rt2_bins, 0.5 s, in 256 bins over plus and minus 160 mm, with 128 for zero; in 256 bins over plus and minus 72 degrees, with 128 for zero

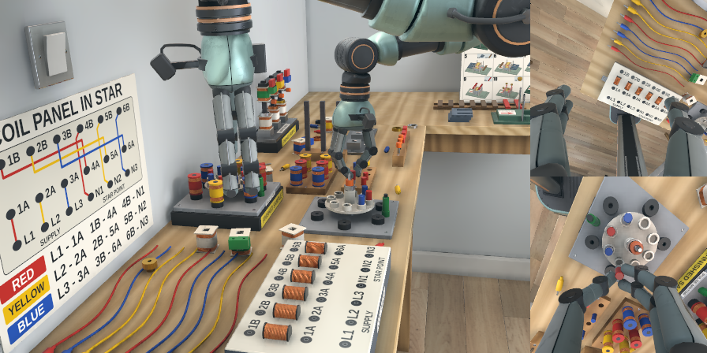R 329 -353 889, 5 4 -100, 98 19 6, 3, tips 0 -11 145, 12 11 147, -12 6 145. L 599 129 1081, 0 0 -100, 0 -100 0, 126, tips 0 75 145, 12 -74 147, -12 -74 147. Base. Camera 639 792 1288, -10 -94 -32, -99 13 -5

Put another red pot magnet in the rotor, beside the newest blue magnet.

0 129 131 126 128 128 128 255 128 128 128 128 128 128 128 128 128 128 128 128 128 128 128 0 128 128 128 128 128 128 128 128 128 128 128 128
